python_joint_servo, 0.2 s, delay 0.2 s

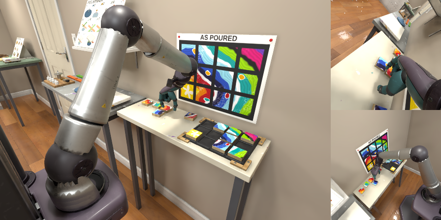R joints -4 34 0 82 39 66 -112, 562 138 59, 9 -3 -100, -11 99 -4, 38, tips 15 11 124, 15 83 125, 7 44 74, -10 40 66, -21 39 59. Torso joints 565. Base. Camera -20 -402 437, 64 62 -45, 69 -73 -2
arm.servo_j([-0.063, 0.601, -0.002, 1.434, 0.678, 1.160, -1.948])
arm.gripper.move(0.038)
arm.move_thumb(0.015, 0.011, 0.124)
arm.move_index(0.015, 0.083, 0.125)
arm.move_middle(0.007, 0.044, 0.074)
arm.move_ring(-0.010, 0.040, 0.066)
arm.move_little(-0.021, 0.039, 0.059)
torso.move(0.565)
base.move(0.000, 0.000, 0.000)

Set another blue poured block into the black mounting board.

arm.servo_j([-0.155, 0.664, 0.010, 1.403, 0.704, 1.158, -1.869])
